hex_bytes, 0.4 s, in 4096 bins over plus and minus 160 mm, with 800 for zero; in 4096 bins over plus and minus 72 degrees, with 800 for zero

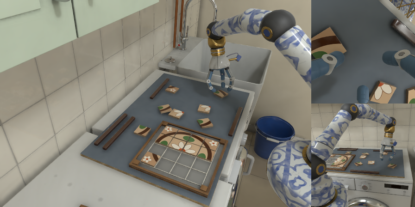R 308 570 1003, 21 95 -25, -36 -16 -92, 58, tips 0 -37 147, 32 19 147, -32 18 146. Base. Camera 651, 1 55 83, 100 -2 0

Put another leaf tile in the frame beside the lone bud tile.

8305FA95F7F47E482E985800800800800800800800800800800800800
